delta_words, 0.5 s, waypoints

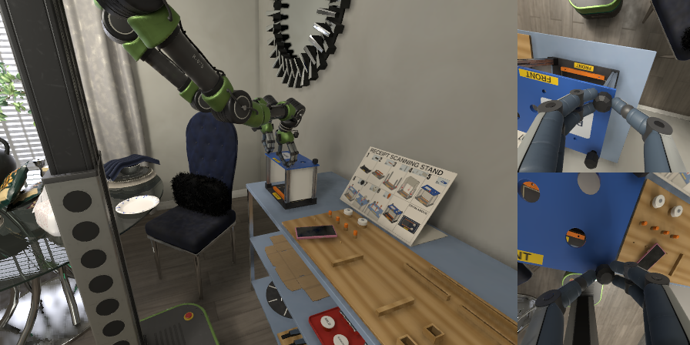R 125 349 1087, 13 98 -15, 66 -20 -72, 19, tips 0 -18 145, 12 17 146, -12 18 146. L 45 349 1323, 8 98 -19, -39 20 90, 19, tips 0 19 145, 12 -17 146, -12 -18 147. Base. Camera 582, -1 34 94, 100 2 0

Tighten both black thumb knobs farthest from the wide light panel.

R right 1 up 1 away 1 tipaway 1 cw 49 close 15t500509498i500492497m500494498 L right 2 tipaway 1 cw 49 close 15t500492497i500506498m500507498 B500500500
